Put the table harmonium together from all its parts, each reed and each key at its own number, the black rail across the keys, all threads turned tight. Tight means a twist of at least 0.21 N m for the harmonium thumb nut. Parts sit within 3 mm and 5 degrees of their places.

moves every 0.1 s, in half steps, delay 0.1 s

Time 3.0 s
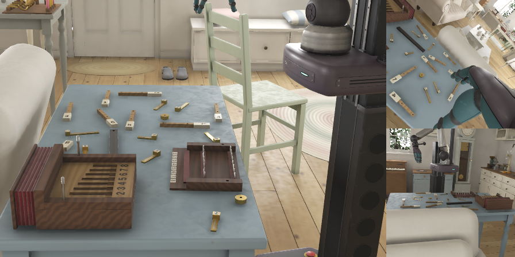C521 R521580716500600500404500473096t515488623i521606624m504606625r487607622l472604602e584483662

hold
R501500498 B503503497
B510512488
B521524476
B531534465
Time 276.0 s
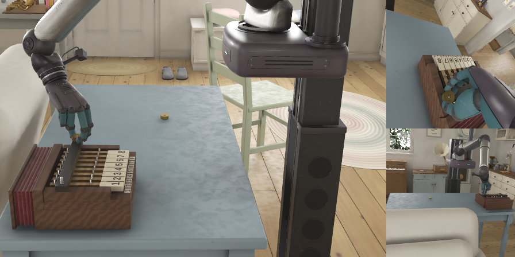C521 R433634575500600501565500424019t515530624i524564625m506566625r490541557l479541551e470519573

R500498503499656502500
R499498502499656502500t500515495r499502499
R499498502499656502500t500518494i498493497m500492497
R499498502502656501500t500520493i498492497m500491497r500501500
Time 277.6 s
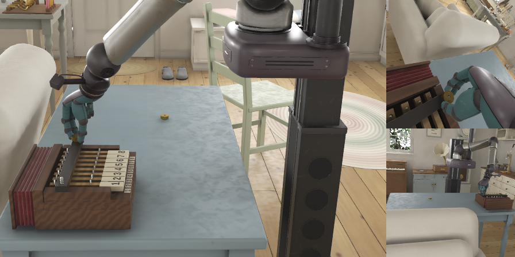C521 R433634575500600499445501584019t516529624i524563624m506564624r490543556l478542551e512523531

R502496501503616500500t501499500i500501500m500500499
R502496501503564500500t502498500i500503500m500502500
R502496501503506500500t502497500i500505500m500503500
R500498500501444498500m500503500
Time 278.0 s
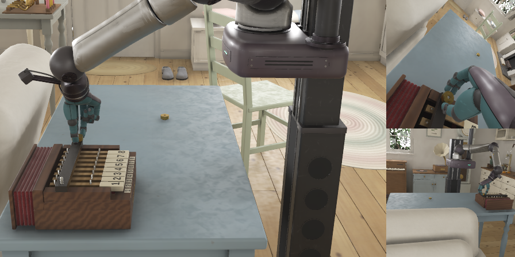C521 R433634575500600500508500600023t515526624i524564625m507565624r490543556l478542551e507534530

R502500501501396498500i500501500m500501500
R502498501500366500500t500498500m500501500r500499501l500499501
R502498504500350500500i500501501m500501501r500500503l501497503
R502498504502344501500t499499500r500498505l501498505
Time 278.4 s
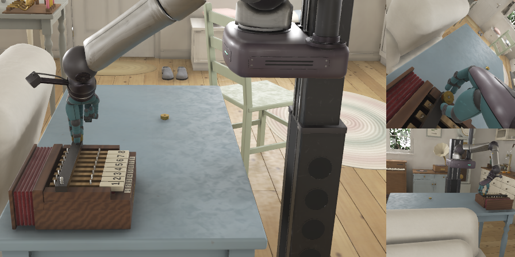C521 R433634575501600500470500596027t516525624i524567625m507567624r490543556l478542551e512529529

R502498504502342501500i500502500m500501501r500499504l500500504
R503496500502340501500m500501500r500500503l500500502e381376633
R502494497499340502500r500498503l500500502
R503494492496342502500r500498504e366426672
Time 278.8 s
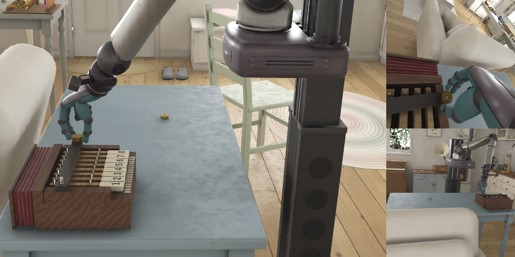C521 R433635576502600502411501545030t516524624i524569625m507569625r490542561l478540555e503511540

R502494491494344501500e379452672
R503494492494346501500r500500502l501500502e397474658
R504494495494346501500e413496638
R503496500496346499500r500500501
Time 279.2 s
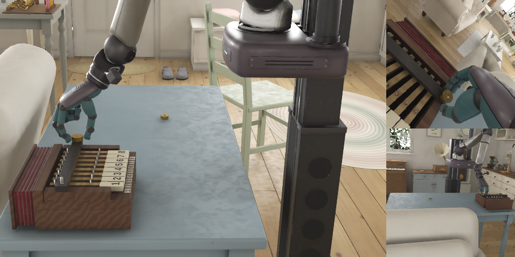C521 R433634575501600502403501476030t516524624i524569625m507569625r490540565l478539557e484502564

R503498502498344499500r500500501l500500501
R505500507500344497500l500500501e451546545
R505500509500342497500e458560518
R504500511500342497500t499501500
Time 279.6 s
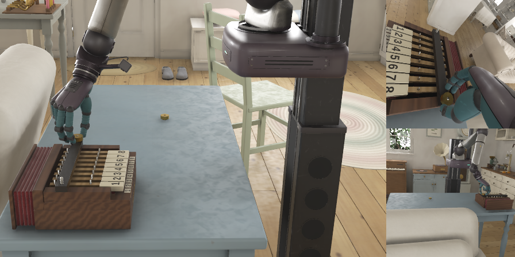C521 R433634574499600501459500409031t516523624i524569625m507569625r490540566l479539559e475504578

R503500510501342498500
R503500510501342498500
R501500508501342498500
R501500506502342497500
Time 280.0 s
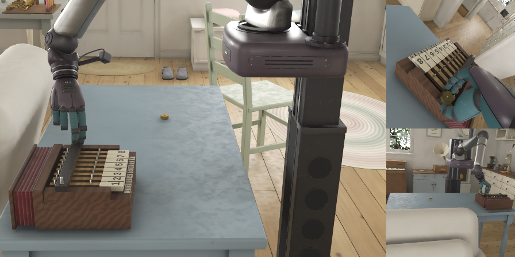C521 R433634574499600500529500404031t515524624i524569625m507569625r490540566l479539559e470514577

R501498506502344497500
R500498503501356498500t500505500i500496500m500496500
R500498503501378498500
R499498502501412498500t500505500m500496500
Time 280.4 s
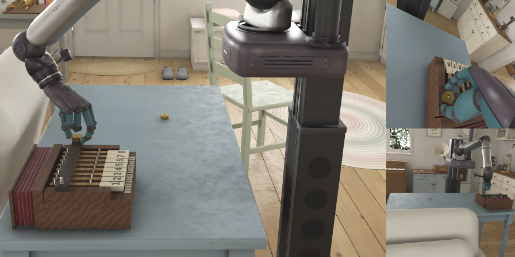C521 R433634575500600500594500466029t515525624i524568625m507569625r490540566l479539559e470523570

R502498501501448498500t500504500i500496500m500501500e516520464
Rt500505498i499499499m500498499r500500499
Rt500511497i499496499m499494498r500500497l500500498
R502498501t501511497m499493498l501500497
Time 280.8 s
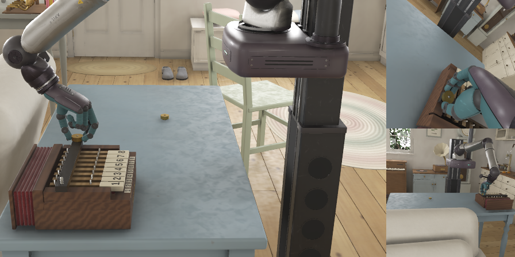C521 R433634575500600500600500502022t515529625i524565625m507567625r490540566l479539559e472526564

Rt501512497i499495499m500493498r500500497
Rt501513496i499495498m500493497r500500497l501501498
R502498501499512502500t501518494i499492498m500490496r500500497l501500498
R502498501499534502500r500500497l500500498
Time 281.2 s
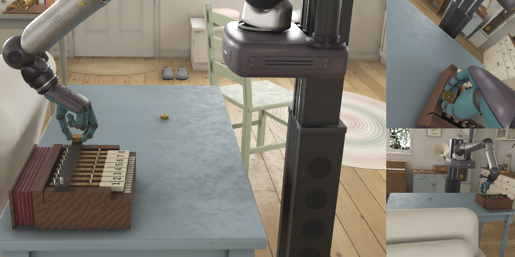C521 R433634575501600501600499504020t515530624i524564625m506566625r490540562l479540556e473527563

R502498501499566502500t501520493i499491498m499489496r500500497l500500498
R502498501500600500500l500500498
R502498501500626500500r500501497l500501498
R500498503500642500500t501518494l500501498
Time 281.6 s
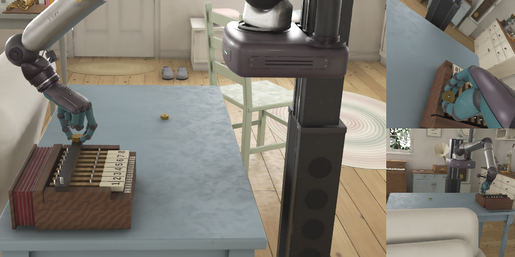C521 R433634575500600500598500478018t515531624i524563625m506565625r490540559l479540553e471526567

R500498503499650502500e496442550
R500498503499652502500t501517495i498493498m500490497r500501499l500501499
R500498503499652502500t500516495
R500498503499652502500t500519493i498492497m500490496r499502499
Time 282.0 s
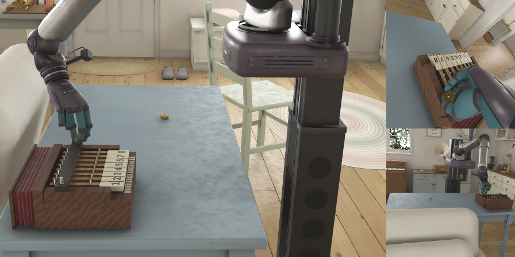C521 R433634575500600501556500417019t516531624i524564625m505565625r490541557l478541552e470518574

R500498503500652500500t500521493i499491497m500489496
R500498503500652500500t500523492i499490497
R499496502502652501500t502533486i498485495m500484493
R500496503502652501500t502538482i497483494m499482492e545450469
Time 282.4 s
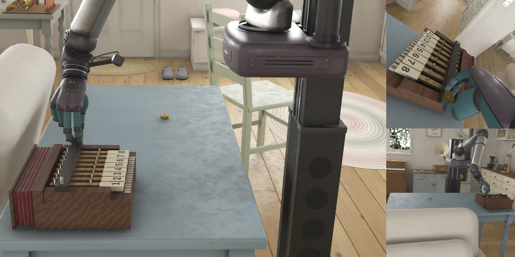C521 R433634575500600500490500400018t516530624i524563625m506564625r490542556l478542551e473508577

R502498504502650501500t502540480i497482493m499481491
R502498504502648501500e565484406
R502498504502646501500
R501498506502648501500
